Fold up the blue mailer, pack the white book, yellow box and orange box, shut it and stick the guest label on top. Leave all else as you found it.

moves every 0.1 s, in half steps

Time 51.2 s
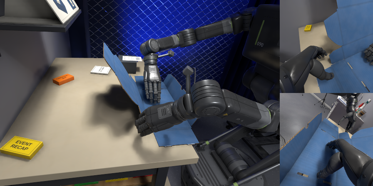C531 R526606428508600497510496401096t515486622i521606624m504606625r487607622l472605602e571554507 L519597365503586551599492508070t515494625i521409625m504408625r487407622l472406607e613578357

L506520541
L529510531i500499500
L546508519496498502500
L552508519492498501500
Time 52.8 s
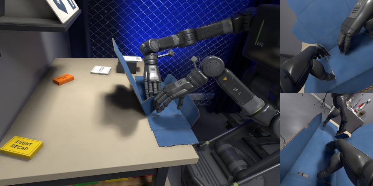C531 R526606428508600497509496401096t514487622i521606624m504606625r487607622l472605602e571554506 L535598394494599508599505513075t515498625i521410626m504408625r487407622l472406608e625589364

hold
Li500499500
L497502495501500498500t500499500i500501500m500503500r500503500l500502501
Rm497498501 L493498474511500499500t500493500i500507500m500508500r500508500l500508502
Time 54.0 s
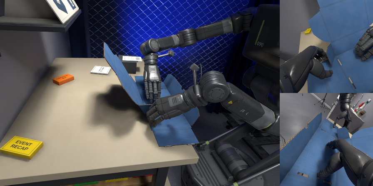C531 R526606428508600497509496401096t514487622i521606624m504606625r487607622l472605602e571554507 L526598377492593537599503514043t515482624i521425625m504423625r487421622l472420609e625587357

Lt500499500i500499500
hold
Lt500501500m500499500
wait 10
Rm496498501
hold
hold
hold
hold
hold
hold
Rm497498502
hold
hold
hold
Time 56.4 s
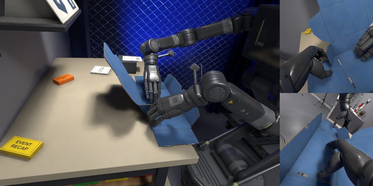C531 R526605428508600496509496401096t514487622i521606624m504606626r487607622l472605602e571554507 L527598377492593537599503514046t515484625i521423626m504422625r487421622l472420609e625587357

Lt500512500m500488500r500487500l503500501
Lt501517501m500485501r501485500l502488497
Lt502522499m500485501r500485500l500487497
Lt503524497m500485500r500485498l498488497
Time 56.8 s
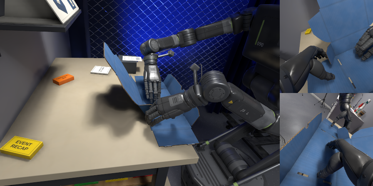C531 R526605428508600496509496401096t514487622i521606624m504606626r487607622l472605602e571554507 L527598377492593537599503514077t517506624i521423626m504405626r488404622l473407607e625587357

Rm497498501 Lt502523494m500486499r499485497l497488496
Lt501519494m500489499r499485497l497488495
Lt500515493r499489497l498489494
Lt499512494r499492498l498489493
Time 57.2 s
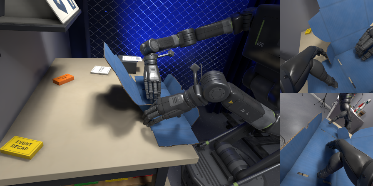C531 R526606428508600497509496401096t514487622i521606624m504606625r487607622l472605602e571554507 L527598377492593537599503514096t518524619i521423626m504394625r487389618l470395602e625587357

Lt499511494m500499500r499494499l498492495
Ll499496498
Lr500496499l499498499
Lr500495499
hold
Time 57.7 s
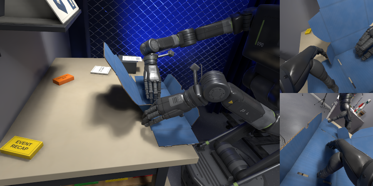C531 R526606428508600497509496401096t514487622i521606624m504606625r487607622l472605602e571554507 L527598377492593537599503514096t518529615i521423626m504394625r486382617l469389598e625587357

L490504500506498502500
L474508500518492509500
Rm497499500 L462514503527488514500
L456516503530488517500
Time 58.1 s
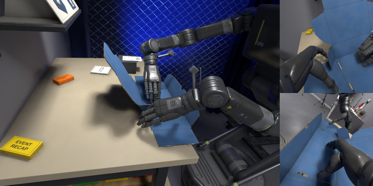C531 R526606428508600497509496401096t514487622i521606624m504606625r487607622l472605602e571554507 L523599378485588546598507519096t518530615i521423626m504394625r486379617l468388597e626588359

L458514507527488517500
L463514517523488516500
L471516526517490514500e507510516
Rm497498502 L478516534511490512500e510508503
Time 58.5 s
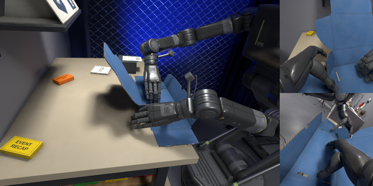C531 R526606428508600497509496401096t514487622i521606624m504607624r487607622l472605602e571554506 L515602381472576558595514528096t518530615i521423626m504394625r486379617l468388597e626590364

L487514538508492509500e514508499
L500510538505492509500e520512501
L511504534504492508500e528514497
L523500529504492508500e535516498
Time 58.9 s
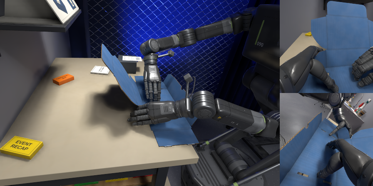C531 R526606428508600497509496401096t514487622i521606624m504606625r487607622l472605602e571554507 L514603389463572559592519534096t518530615i521422626m504394625r486379617l468388597e630592364

L530494524504494508500
L535492523504494508500i501502500
L531496520502496507500i502504499
L516510513499498507500i502505499
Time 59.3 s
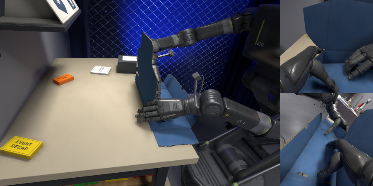C531 R526606428508600497509496401096t514487622i521606624m504606625r487607622l472605602e571554506 L521602393456568559589523539096t518530615i521421625m504394625r486379617l468388597e639597366

L502520504499500507500i502506499
L500528503499502507500i501510499
L500530503498502506500i499511500
L497528503t495502498i497509500
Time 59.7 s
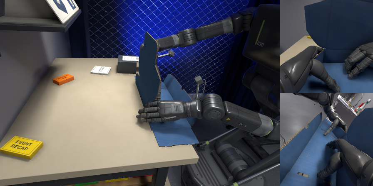C531 R526606428508600497509496401096t514487622i521606624m504606625r487607622l472605602e571554506 L521603393453565559588528539096t523531614i523421625m504394625r486379617l468388597e641597366

L496526505t492501499i495508501
Lt489501499i495508500
Lt485499500i496507500
Lt484498500i499506499
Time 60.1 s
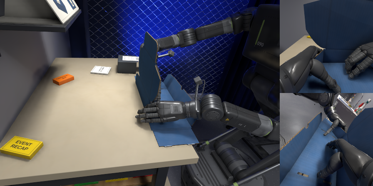C531 R526606428508600497509496401096t514487622i521606624m504606625r487607622l472605602e571554506 L520603393453565560588528539096t524533613i518423626m504394625r486379617l468388597e640597365

hold
Rm497498502
Rt499506501
L500522503
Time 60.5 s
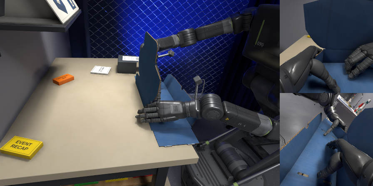C531 R526605428508600496509496401096t514487622i521606624m504607626r487607622l472605602e571554506 L520603393453565560588527539096t522533613i518423625m504394625r486379617l468388597e640597366

hold
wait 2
R500504503t500515504i500495501m499494500r500495500l500496502 L500520503
R500476503t501514503i500490501m500489500r500489500l500492504e494482513
R499450504501504498500i500488500m501487499r500488500l500492504
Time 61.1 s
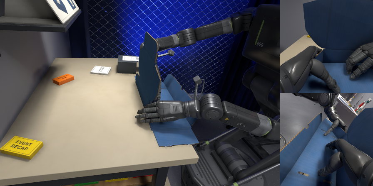C531 R526604429509600498509497400089t514497624i521600626m503601626r487602622l472601604e570553508 L520604393454566560588526539096t522533613i518425625m504394625r486379617l468388597e640597366

R502434510498508499500i500492499m501491499r500495500 Lt496498502i504497500
R508446522497514497500t500507500i500501500m501500500r500497500l500497502 L504516501t499496503i505495500
R512462536495520496500t501522499i500493501m500495500r500497500l500497501 L503514503t502495503i506494499
R511478550495530496500t500501500i500497500m500498500 L502512504t500496502i505496499
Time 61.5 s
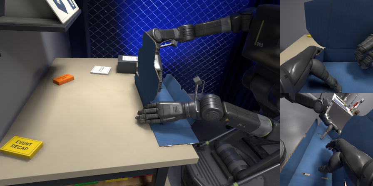C531 R527593432509599495500495400071t515508625i521594626m504595625r487595622l472595607e571550516 L521604393454566560588526539096t528531614i523420625m504394625r486379617l468388597e640597366

R512486561494536495500t500508500i500490500m500494500 Lt497497502i503500500
R513492564492538494500t500487499i500503499m500501500 L500510503t490498502i499504501
R508494563492538494500t500491499m500501500 L502510501
R502494561491538492500 L502512501
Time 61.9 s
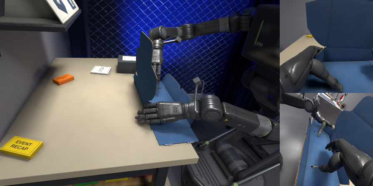C531 R529591445511599487474491404070t515506624i521590625m504592625r487593622l473590609e577551533 L520605393454566559588527539096t531530614i524419625m504394625r486379617l468388597e640597366

R498494557491538492500e538492564
R492492555491538492500 L502516501
R484492554491538492500
R479494552489538491500 L503516500
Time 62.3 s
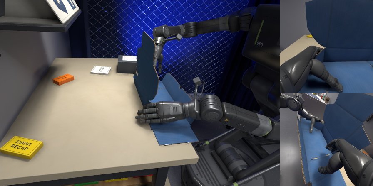C531 R527590456511597478448486416075t515502624i521591625m504592625r487593622l473590609e585549545 L520605393453565560588527539096t531530614i523420626m504394625r486379617l468388597e640597366

R474492548489538491500 Lt487502499i496504500
R468494543490538490500 Lt484502499i495506499
R461494535490536490500 L503516500t481501498i495507499
R455496528492536488500 Li497507499
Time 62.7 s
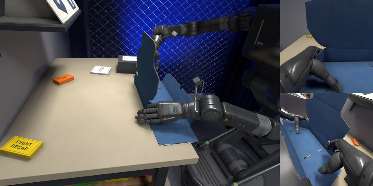C531 R520588465510594467427485434075t515502624i521592625m504592625r487593622l473590609e589548550 L520605393453565560588527539096t530531614i519423625m504394625r486379617l468388597e640597366

R452500521490536487500 Lt485501499i499506499
R452506508491536485500 Lt494503499i502505499
R458516497494534482500
R470526486498532480500
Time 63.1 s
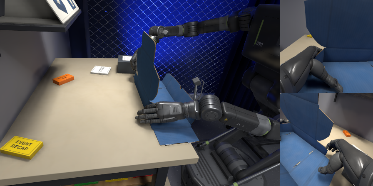C531 R510591467512590458410492458075t515502624i521592625m504592625r487593622l473590609e586550546 L520605393453566559588527539096t532533612i520425625m504394625r486379617l468388597e641597367

R484536479499528479500 L503514500t485497503i503495501
R497542475500524477500e482506475 Lt483495504i504494501
R511542473502520478500 L506514499t482494505
R532528480506512489500 L504516498t482492505i502496501
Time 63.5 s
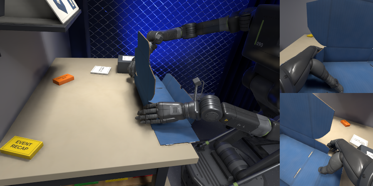C531 R509598463518588456404506472075t515502624i521592625m504592625r487593622l473590609e583551542 L521605393454565560588526539096t531532613i523419625m504394625r486379617l468388597e640597366

R550514486512506502500 Li499501501
R558504485517502508500 Li497505501
R557500477521502512500
R550498466526502513500i500498501
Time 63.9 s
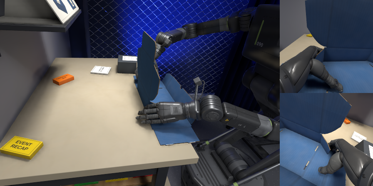C531 R520600460513593466403504476076t515502624i521594625m504592625r487593622l473590609e585551545 L521605393454566560588526539096t531531614i521421627m504394625r486379617l468388597e641597366

R540496457526502513500
R529496449524502514500
R522498444521502515500i501496500
R515500437520500514500 L497516500
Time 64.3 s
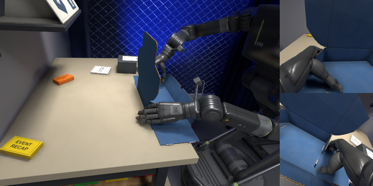C531 R527600451502598482402498479076t515501624i520593626m504592625r487593622l473590609e581553538 L521605393455566560589526539096t531531614i521421627m504394625r486379617l468388597e640597366

R511502439517500511500
R505502458512500507500
R500500484
Ri501501500
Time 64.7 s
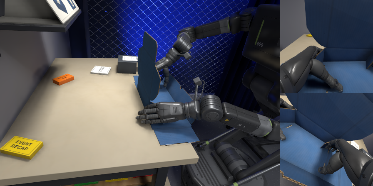C531 R528600443496599490403494478075t515501624i521590625m504592625r487593622l473590609e577555529 L521605393455566560589526539096t531531614i521421627m504394625r486379617l468388597e640597366

hold
Ri501502500
hold
R498500499i500503500 L498516499
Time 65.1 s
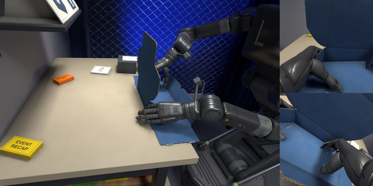C531 R528600443497599490403494478075t515501624i522590625m504592625r487593622l473590609e577555529 L521605393455566560589526539096t531531614i521421627m504394625r486379617l468388597e640597366

R497500497e497492497
Lt481501500i500500499
R497500497 Lt476499500i501498499
Li501496499
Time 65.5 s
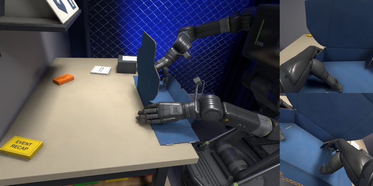C531 R527600443496599490403494478076t515501624i521592626m504592625r487593622l473590609e577554529 L521605393454565560588526539096t530530615i521420626m504394625r486379617l468388597e641597366

Ri500501500 Lt475502497i501498499
Lt477502496i501501499
R500498510497500497500t500496500i500506500m500504500r500505500l499507498 Lt477502497i500506499
R499494533491500495500t500490500i500512499m500510500r500509500l499512495
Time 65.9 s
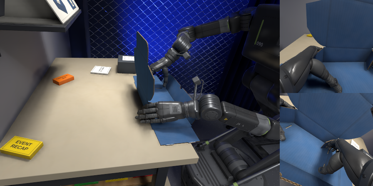C531 R527600444497599489403495478078t515501624i521594626m504593625r487593622l473591608e577554530 L520605394454565560588526540096t527533612i522419625m504394625r486379617l468388597e640597367

R495486550484500495500t500490500i499511499m500510500r500509500 L504516495
R492476555481498495500i499507499m500507500r500507500
R487464548479498494500i500504498l500502499
R483454540479500494500i501500500
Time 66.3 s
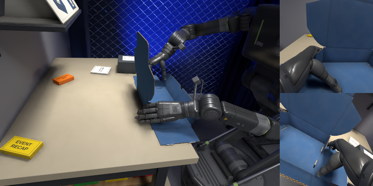C531 R526596454501597477402496478096t515491624i520604625m504603625r487603622l472602604e583551542 L520605394453565560588526541096t527533612i521422624m504394625r486379617l468388597e640597367

R484448533481502498500i501499500
R494450526489502501500
R515456520501502506500
R533466516511504512500
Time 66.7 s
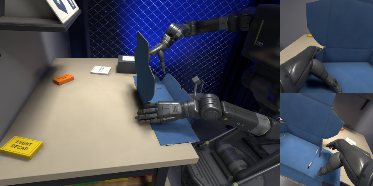C531 R525586460501595469402494480095t515491624i521599626m504603625r487604622l472602604e587547548 L520605394453565560588526541096t527533612i521422624m504394625r486379617l468388597e640597367

R547474512520506516500e506484515
R556482510526506519500i500504499
R559482509528508520500
R561484511528508520500
